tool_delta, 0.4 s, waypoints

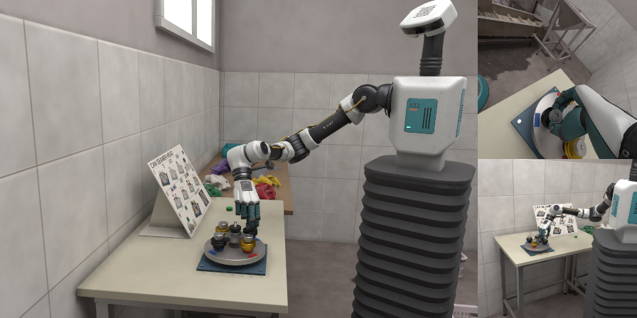R 47 430 1091, 1 100 1, 22 0 -97, 24, tips 14 29 124, 23 68 125, 6 68 125, -10 40 64, -21 39 57. Base. Camera 1379, 0 20 98, 100 -2 0

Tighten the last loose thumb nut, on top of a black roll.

R500501500500500580485t502508498i499496499m500493498r500500496l501500497 B500500500
